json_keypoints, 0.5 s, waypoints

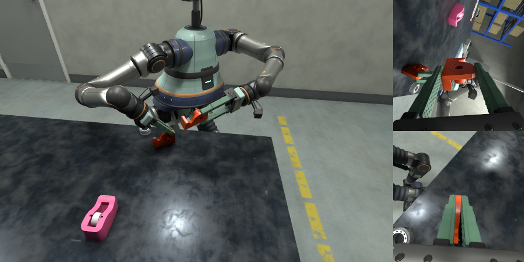R 327 -337 55, 16 65 -75, 97 -24 -1, 8. L 440 -281 157, -17 -96 -23, 38 -28 88, 56. Camera 890 -677 554, -62 50 -61, 62 78 2
{"right": {"points": [308.2, -414.5, 144.4, 313.3, -333.5, 54.9, 340.9, -340.5, 54.7]}, "left": {"points": [460.4, -165.4, 184.1, 454.6, -291.0, 190.1, 426.1, -270.1, 123.2]}}

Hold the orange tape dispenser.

{"right": {"points": [307.9, -414.5, 144.4, 297.7, -329.6, 54.9, 356.3, -344.3, 54.6]}, "left": {"points": [460.2, -165.7, 184.4, 452.7, -289.8, 186.0, 427.9, -271.7, 127.9]}}
